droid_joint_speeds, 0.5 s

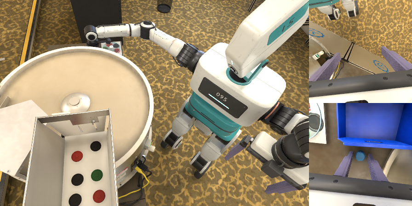R joints -46 73 54 72 77 -92 8, 249 -715 21, 0 0 -100, 63 78 0, 46. L joints 149 39 -110 91 -44 109 -128, 368 209 399, 0 0 -100, 0 100 0, 128. Torso joints 369. Base. Camera 695 54 975, -45 -30 -84, -67 74 9

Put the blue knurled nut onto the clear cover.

[0.00, 0.00, -0.02, -0.01, 0.00, 0.02, 0.00, 0.95, 0.00, 0.00, 0.00, 0.00, 0.00, 0.00, 0.00, 0.00, 0.000, 0.000, 0.000, 0.000]
